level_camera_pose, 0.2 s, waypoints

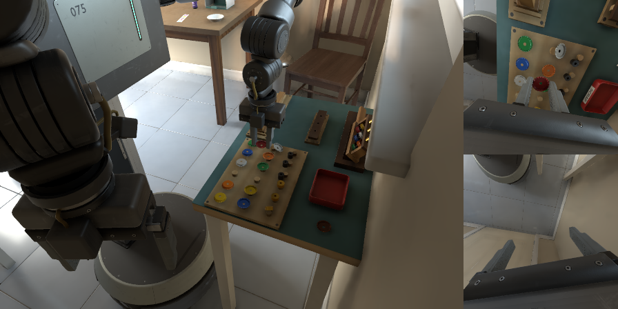R -149 316 178, 0 100 0, 100 0 -1, 110. L 57 516 630, 1 100 -1, 91 -1 -41, 31. Camera 588, -3 66 75, 100 5 0
R463579295500600500600500499110 L514629407501600499591499459031

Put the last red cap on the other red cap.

R463579294 L517627422500600499591499459000
